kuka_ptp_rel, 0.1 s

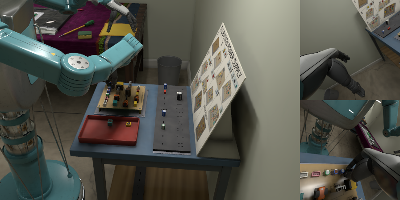R joints 74 21 -81 82 105 -76 -75, 416 -22 47, 0 0 -100, -64 77 0, 0, tips 15 35 124, 16 58 126, 7 43 69. L joints 47 51 -30 128 45 -97 47, 470 261 169, 0 0 -100, -100 0 0, 96, tips 15 12 123, 21 -106 124, 4 -106 125. Torso joints 319. Base. Camera 455 -1037 654, 10 82 -56, 99 -11 2

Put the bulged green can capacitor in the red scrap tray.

R: PTP_REL {A1 0.32, A2 0.07, A3 0.21, A4 0.30, A5 0.18, A6 -0.27, A7 0.38}
R: GRIP(0.0)
R: SET_middle({middle_x 0.0, middle_y 0.1, middle_z -1.0})
